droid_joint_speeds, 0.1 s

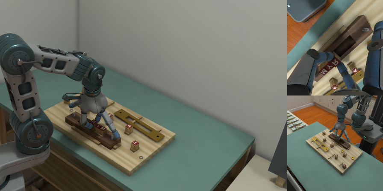R joints 8 -1 -15 137 -13 50 -8, 489 -3 90, 15 13 -98, 97 19 17, 20, tips 0 -19 157, 119 0 142, 0 20 157, -119 0 142. Torso joints 532. Camera -205 -935 956, 61 59 -53, 74 -67 10

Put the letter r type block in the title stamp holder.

[-0.06, -0.02, 0.20, -0.18, 0.08, 0.20, 0.02, 0.97, 0.000, 0.000, 0.000, 0.000, 0.000, 0.000, 0.000, 0.000, 0.000, 0.000, 0.000, 0.000, 0.000]
